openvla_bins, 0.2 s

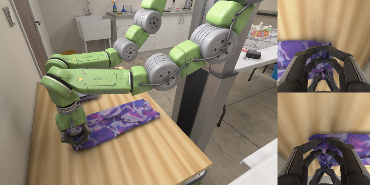R -289 132 679, 12 94 31, 89 -24 38, 9, tips 18 -13 146, 18 12 146, -18 13 146, -18 -13 146. L -232 178 578, -1 82 57, -89 25 -38, 0, tips 18 8 144, 18 -7 143, -18 -7 143, -18 9 144. Base. Camera 518, 1 -82 -57

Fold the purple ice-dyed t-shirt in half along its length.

128 125 126 128 128 128 21 128 128 128 128 128 128 128 128 128 128 128 128 128 128 128 128 128 128 0 128 128 128 128 128 128 128 128 128 128 128 128 128 128 128
